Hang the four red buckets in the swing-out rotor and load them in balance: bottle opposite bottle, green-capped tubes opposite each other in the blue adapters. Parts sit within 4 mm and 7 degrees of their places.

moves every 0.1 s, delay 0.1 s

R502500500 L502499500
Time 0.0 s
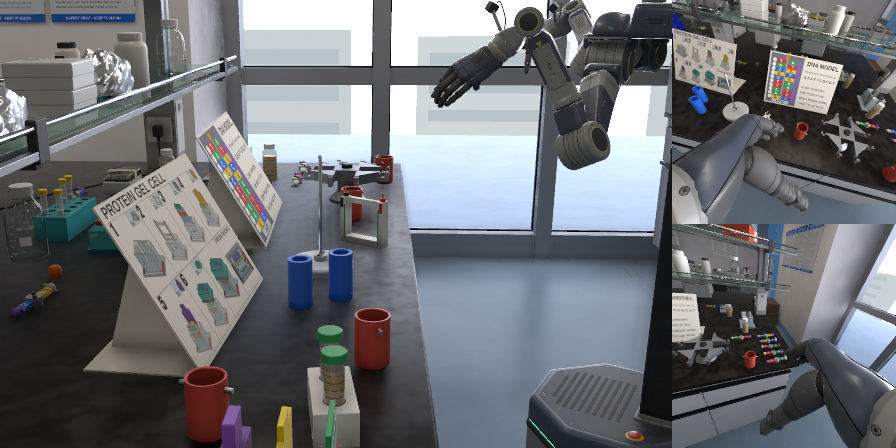C517 R628546824454585476426478564096t515488623i521606624m504606625r487607622l472604602e667538752 L569553703482575563589486542096t515512623i521394624m504394625r487393622l472396602e635578661

Re496512506
R502499501e489527514
Re487534519
R501500501e488536523
Re490534525
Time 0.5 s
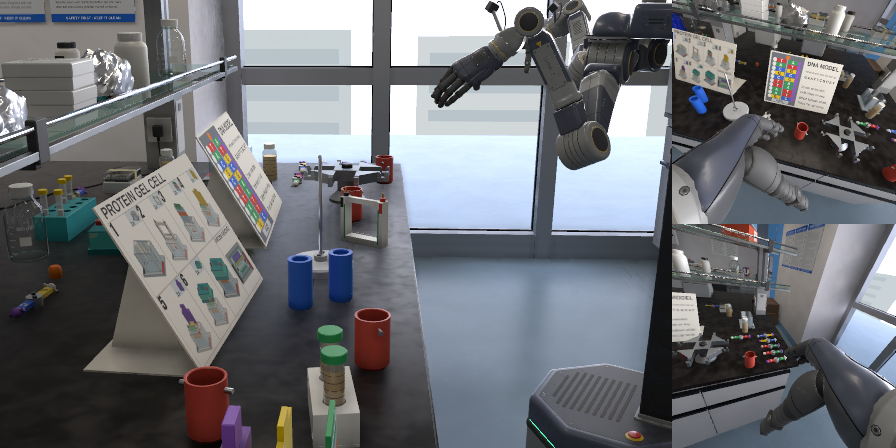C517 R628546825454586476427478564096t515488623i521606624m504606625r487607622l472604602e663547758 L569553703482575563589485542096t515512623i521394624m504394625r487393622l472396602e635578661

Re491533528
Re493530528
Re496518518
hold
hold
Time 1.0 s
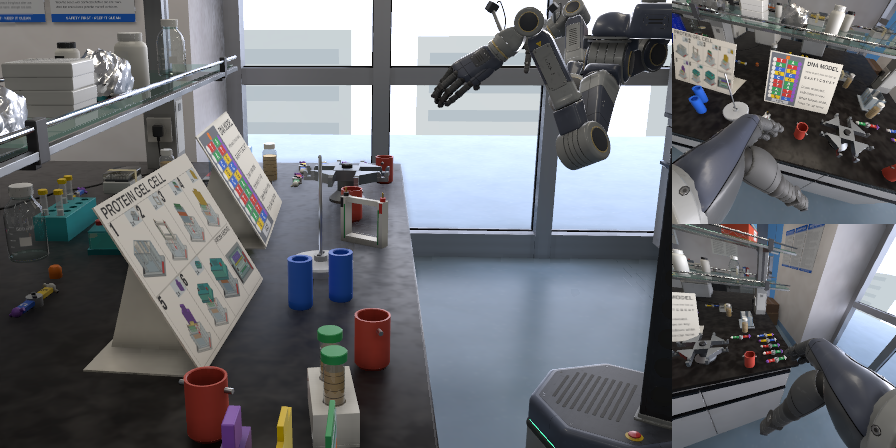C517 R628546825454586476426478564096t515488623i521606624m504606625r487607622l472604602e659563771 L569553703482575563589486542096t515512623i521394624m504394625r487393622l472396602e635578661

hold
hold
R501497502500501501500
R500491504500502503500e497503506
R500485505501502505500e495503511
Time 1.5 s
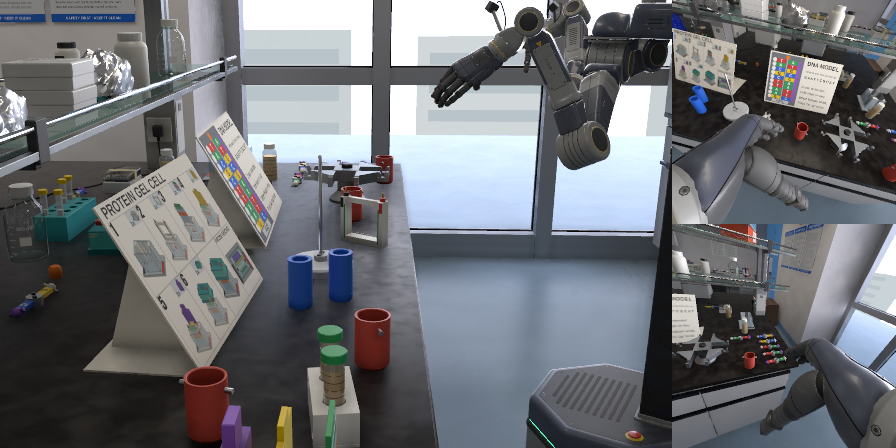C517 R628545825453585477427478565096t515488623i521606624m504606625r487607622l472604602e659563771 L569553703482575564589485542096t515512623i521394624m504394625r487393622l472396602e635578661

R499481507502503507500e495502513
R499476508502504509500e494502516
R499471508502505511500e493502520
R499467507503505512500e493501524
R500464505503504512500e491503529
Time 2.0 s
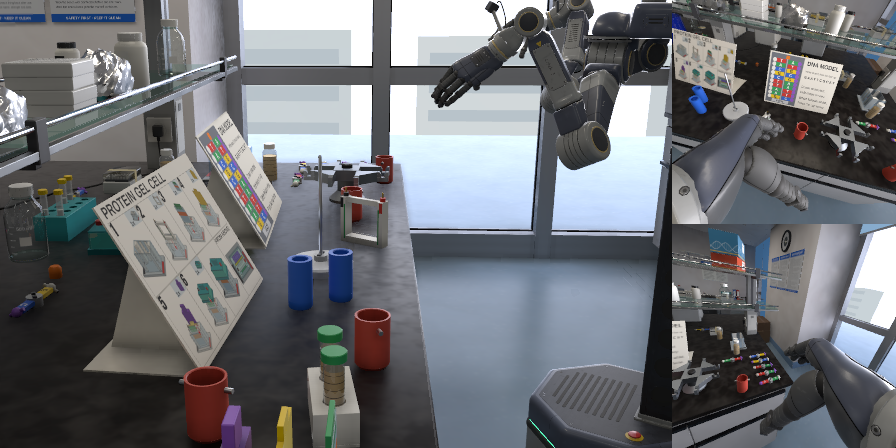C517 R626531829438577484437464569096t515488623i521606624m504606625r487607622l472604602e655564780 L569553703482575563589485542096t515512623i521394624m504394625r487393622l472396602e635578661

R501463503504504513500e493503533
R501463501505503513500e494503535
R501464497505502512500e495503538
R501467492505501511500e498501542
R500473489505500510500e501503544
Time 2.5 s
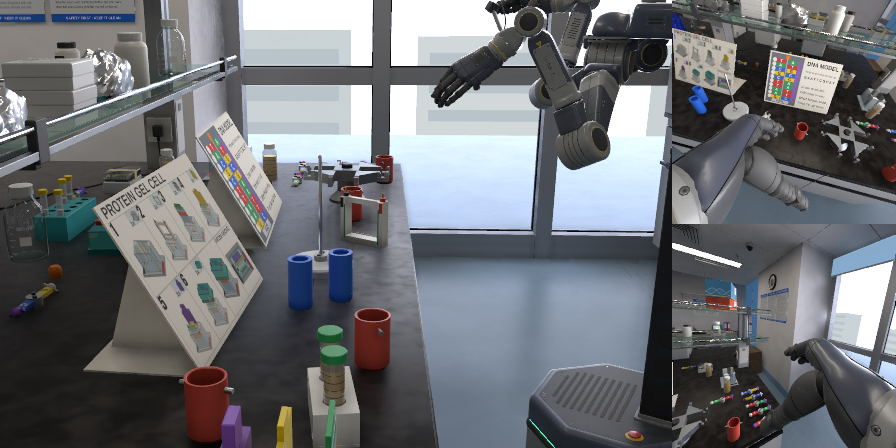C517 R624511829422562495452445568096t515488623i521606624m504606625r487607622l472604602e651564799 L569553703482575564589485542096t515512623i521394624m504394625r487393622l472396602e635578661

R498480486505499508500e505502545
R495488484505498505500e508502546
R493497484505498502500e512502548
R491507485504498499500e516501548
R490517487502498496500e519500545
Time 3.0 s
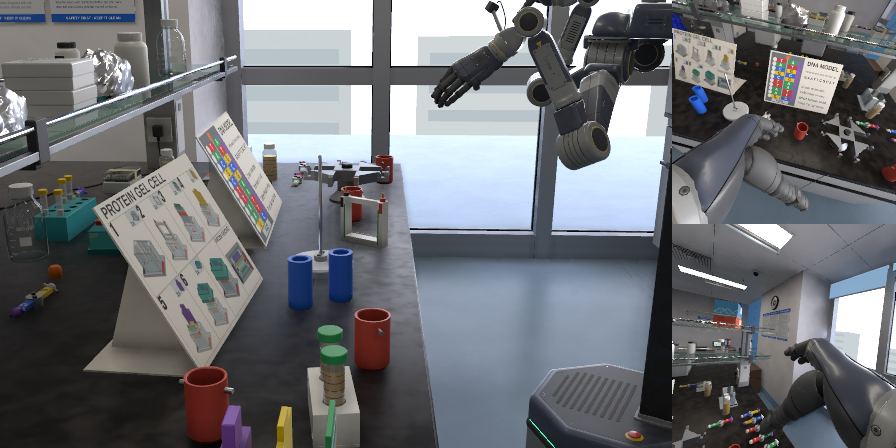C517 R621504821417555500456434561096t515488623i521606624m504606625r487607622l472604602e654565825 L569553703482575564589485542096t515512623i521394624m504394625r487393622l472396602e635578661

R489527490500498493500e522500543
R489535495499500490500e524499541
R490542500498501488500e527499539
R493547505496503487500e529499536
R497551510495505486500e529498532
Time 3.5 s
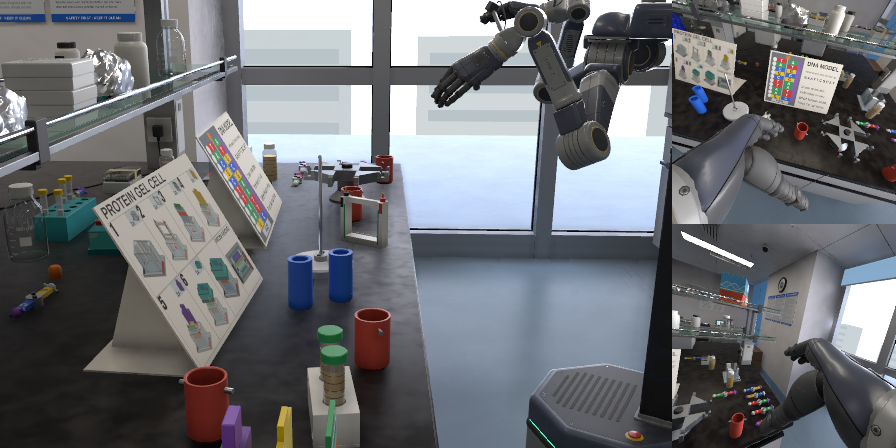C517 R614523818427569499446443562096t515488623i521606624m504606625r487607622l472604602e667564848 L569553703482575564589485542096t515512623i521394624m504394625r487393622l472396602e635578661

R501552513494506485500e529498529
R505552516493507485500e530497526
R508551517493508486500e529497522
R512548518493509486500e527498518
R514544517493509487500e525496516
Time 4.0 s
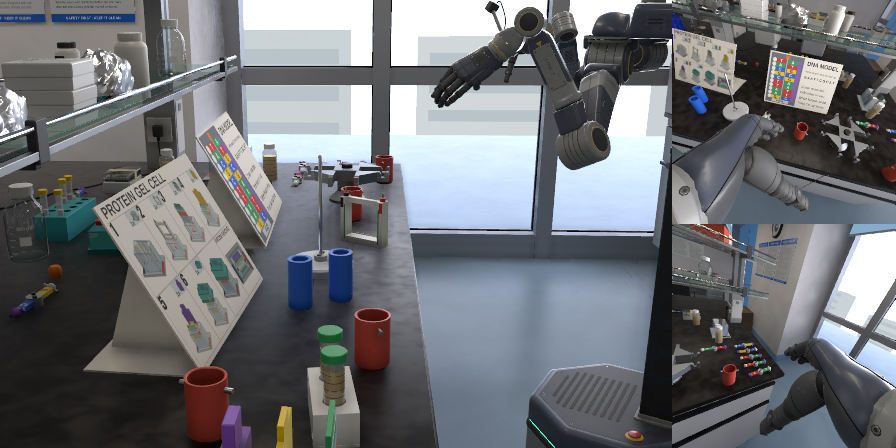C517 R616553826449586498443467575096t515488623i521606624m504606625r487607622l472604602e683563864 L569553703482575564589485542096t515512623i521394624m504394625r487393622l472396602e635578661

R515539516494509489500e523497513
R516533514495508491500e520499510
R515527512495507492500e516499507
R512521509496506493500e511498505
R509515507498505495500e508498504
